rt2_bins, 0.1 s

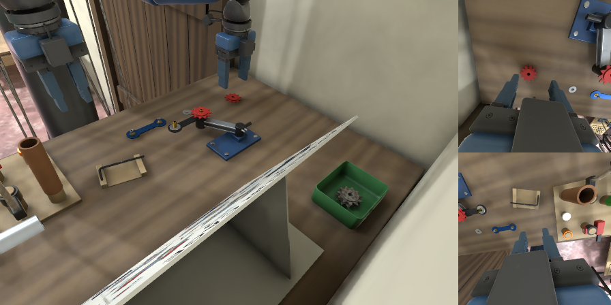R 303 -70 977, 8 6 -99, 1 -100 -6, 33. L 319 324 894, 3 -1 -100, 2 -100 1, 64. Base. Camera 808 -184 1276, -51 53 -68, 68 73 6

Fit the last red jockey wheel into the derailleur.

0 128 128 128 128 128 128 167 127 132 127 129 129 128 81 128 128 128
